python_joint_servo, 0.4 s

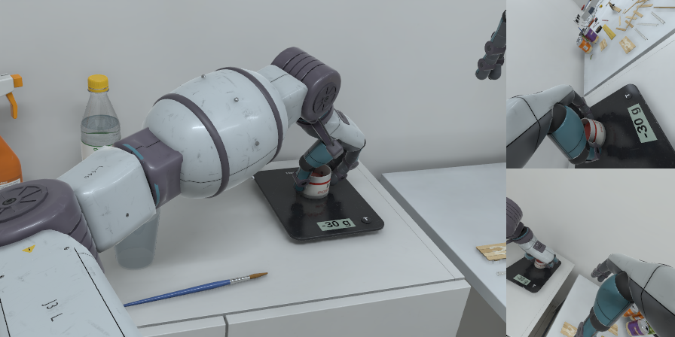R joints 105 60 -37 111 -114 98 -144, 733 -360 274, 0 0 -100, 100 0 0, 119, tips 21 -14 152, 30 130 154, 6 130 155. L joints 113 17 -75 80 64 -60 -14, 890 -140 49, 32 12 -94, -34 94 0, 48, tips 21 -21 153, 30 -89 155, 5 -90 155. Torso joints 288. Camera 37 273 579, 83 -28 -48, -29 -96 7
right.servo_j([1.838, 1.046, -0.641, 1.934, -1.984, 1.717, -2.506])
right.gripper.move(0.119)
right.move_thumb(0.021, -0.014, 0.152)
right.move_index(0.030, 0.130, 0.154)
right.move_middle(0.006, 0.130, 0.155)
left.servo_j([1.974, 0.289, -1.300, 1.402, 1.121, -1.041, -0.238])
left.gripper.move(0.048)
left.move_thumb(0.021, -0.021, 0.153)
left.move_index(0.030, -0.089, 0.155)
left.move_middle(0.005, -0.090, 0.155)
torso.move(0.288)

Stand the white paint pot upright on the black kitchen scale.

left.servo_j([1.974, 0.288, -1.301, 1.401, 1.122, -1.041, -0.240])
left.gripper.move(0.047)
left.move_thumb(0.021, -0.020, 0.153)
